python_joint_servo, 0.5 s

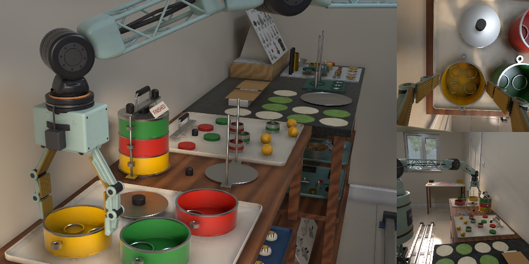R joints -45 83 27 0 71 -39, 806 789 54, 0 0 -100, -100 10 0, 146. Torso joints 222. Camera 265 1656 573, 30 -90 -31, -95 -32 2
arm.servo_j([-0.794, 1.445, 0.466, 0.000, 1.237, -0.681])
arm.gripper.move(0.146)
torso.move(0.222)

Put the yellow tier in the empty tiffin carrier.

arm.servo_j([-0.794, 1.454, 0.461, 0.000, 1.229, -0.681])
arm.gripper.move(0.127)
